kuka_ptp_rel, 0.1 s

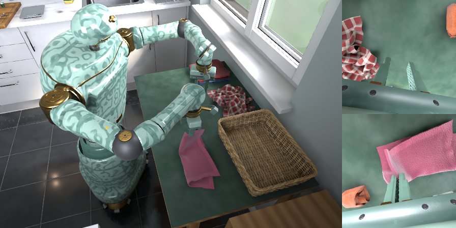R joints 106 19 -88 89 -129 114 2, 549 -59 100, 2 -3 -100, 51 -86 4, 3. L joints 108 42 -84 103 135 -120 22, 527 194 132, -1 1 -100, -99 -16 1, 36. Torso joints 194. Base. Camera 677 -641 840, -24 65 -72, 94 33 -2

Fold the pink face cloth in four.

R: PTP_REL {A1 -1.27, A2 -1.62, A3 -0.77, A4 0.34, A5 -1.27, A6 -0.72, A7 2.38}
R: GRIP(5.3)
